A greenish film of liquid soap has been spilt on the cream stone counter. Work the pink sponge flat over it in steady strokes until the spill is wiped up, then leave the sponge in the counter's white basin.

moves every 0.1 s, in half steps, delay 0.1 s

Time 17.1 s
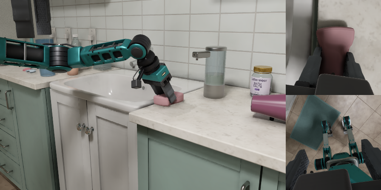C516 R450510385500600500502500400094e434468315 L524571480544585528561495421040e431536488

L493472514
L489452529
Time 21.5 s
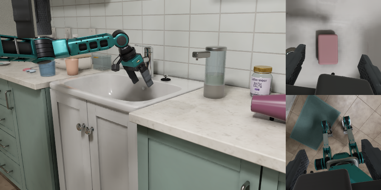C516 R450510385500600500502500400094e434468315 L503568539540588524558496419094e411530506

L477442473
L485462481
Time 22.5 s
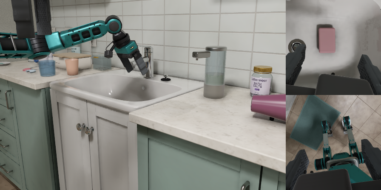C516 R450510385500600500502500400094e434468315 L498556534540588524558496419094e405526509

hold
hold
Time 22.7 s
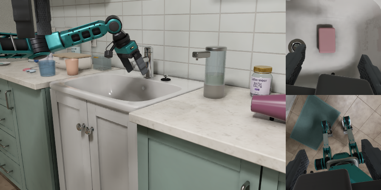C516 R450510385500600500502500400094e434468315 L498556534540588524558496419094e405526509

hold
hold
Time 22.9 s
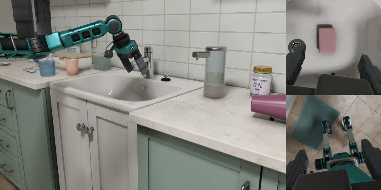C516 R450510385500600500502500400094e434468315 L498556534540588524558496419094e405526509

hold
hold
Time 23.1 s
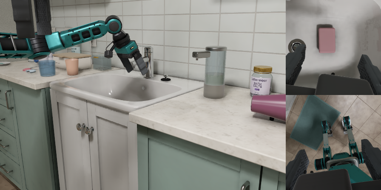C516 R450510385500600500502500400094e434468315 L498556534540588524558496419094e405526509

hold
hold
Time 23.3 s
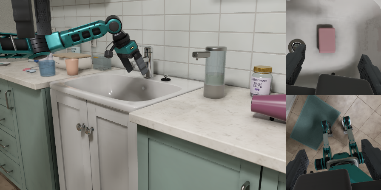C516 R450510385500600500502500400094e434468315 L498556534540588524558496419094e405526509

hold
hold
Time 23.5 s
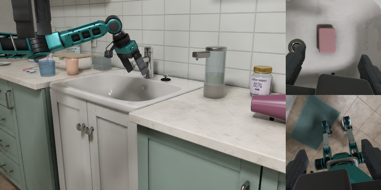C516 R450510385500600500502500400094e434468315 L498556534540588524558496419094e405526509

done
